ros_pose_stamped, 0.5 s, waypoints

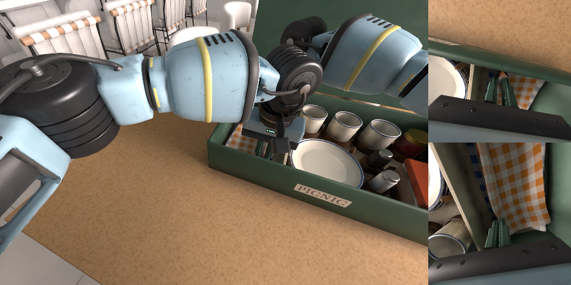R 668 -190 47, 1 1 -100, 39 92 1, 2. L 505 -117 46, -1 0 -100, 39 92 0, 10. Base. Head 0 48. Camera 241 0 391, 67 0 -74, 0 -100 0
right_pose: {position: {x: 0.6683, y: -0.1896, z: 0.0471}, orientation: {x: 0.200, y: 0.980, z: 0.005, w: 0.002}}
right_gripper: {position: 0.0019}
left_pose: {position: {x: 0.5046, y: -0.1171, z: 0.0464}, orientation: {x: -0.197, y: -0.980, z: -0.001, w: 0.005}}
left_gripper: {position: 0.0101}
base: {forward: 0.0000, left: 0.0000, turn_left: 0.000}
head: {pan: -0.001, tilt: 0.839}

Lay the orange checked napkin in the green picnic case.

right_pose: {position: {x: 0.6655, y: -0.1960, z: 0.0419}, orientation: {x: 0.200, y: 0.979, z: 0.047, w: 0.013}}
right_gripper: {position: 0.0000}
left_pose: {position: {x: 0.5023, y: -0.1237, z: 0.0413}, orientation: {x: -0.197, y: -0.979, z: -0.047, w: -0.007}}
left_gripper: {position: 0.0068}
